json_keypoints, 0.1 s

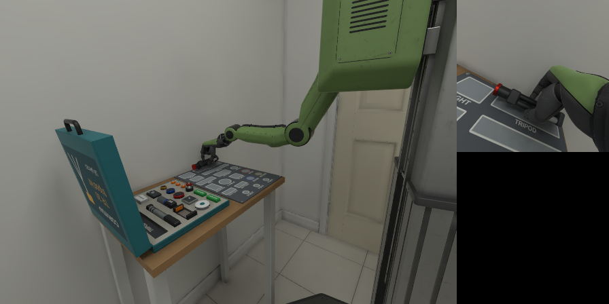R 668 -196 843, 34 6 -94, 93 -18 32, 15, tips 15 24 124, 16 64 125, 7 44 63, -11 42 56. Base. Camera 50 584 1159, 51 -82 -27, -86 -51 -6
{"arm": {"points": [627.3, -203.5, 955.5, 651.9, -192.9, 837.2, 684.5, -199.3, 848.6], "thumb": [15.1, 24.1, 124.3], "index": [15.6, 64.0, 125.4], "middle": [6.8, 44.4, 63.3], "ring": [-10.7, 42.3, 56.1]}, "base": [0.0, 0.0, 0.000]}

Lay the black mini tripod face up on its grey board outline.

{"arm": {"points": [614.8, -214.8, 945.7, 664.6, -204.7, 836.6, 682.0, -208.7, 846.0], "thumb": [16.2, 38.6, 120.4], "index": [17.6, 49.9, 121.0], "ring": [-10.2, 42.1, 56.3]}, "base": [0.0, 0.0, -0.001]}
